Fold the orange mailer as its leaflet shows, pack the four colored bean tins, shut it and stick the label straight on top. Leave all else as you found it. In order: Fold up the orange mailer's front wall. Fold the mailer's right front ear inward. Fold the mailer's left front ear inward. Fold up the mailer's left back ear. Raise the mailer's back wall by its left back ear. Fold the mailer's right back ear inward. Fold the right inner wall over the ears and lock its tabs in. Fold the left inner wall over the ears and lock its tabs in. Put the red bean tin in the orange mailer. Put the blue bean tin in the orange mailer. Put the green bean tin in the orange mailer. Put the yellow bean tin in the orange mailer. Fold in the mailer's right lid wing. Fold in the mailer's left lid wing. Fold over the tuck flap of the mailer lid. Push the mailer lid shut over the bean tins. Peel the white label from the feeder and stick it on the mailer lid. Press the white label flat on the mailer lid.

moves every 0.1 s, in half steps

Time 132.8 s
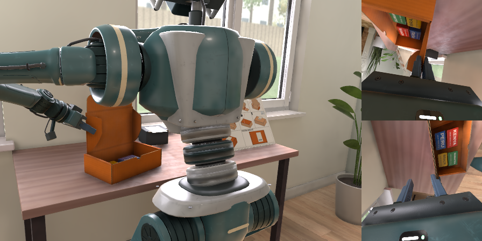C512 R427538517489599509577514437046e507479525 L424567500554557562425500566006e381510396

R527510478495500494500
R525520478494500491500
R523530480492498490500
R522542481491500489500
R518548484491500489500
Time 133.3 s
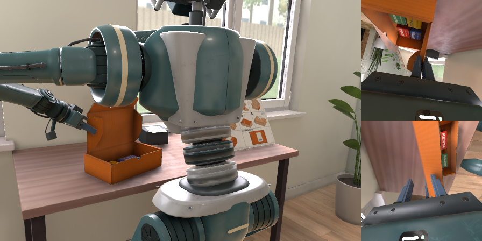C512 R434542512496600503577505437046e509480526 L425567500554558561425499566005e381510396

R511548491492500487500
R506544495490500486500 L497500501501496498514
R500538500489500488500 L496500502501494498500
R497532501491500489488 L496500502501492498513
R500528500494500491500 L498500499
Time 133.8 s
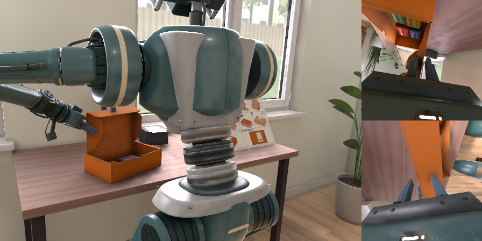C512 R436551510508599493577490437044e505487526 L424567500552557563423500564019e382510395

R501522498495500494500 L499500497498498499515
R501516498 L501502491
L500500483500500500528
L495500475
L486500471500500500512
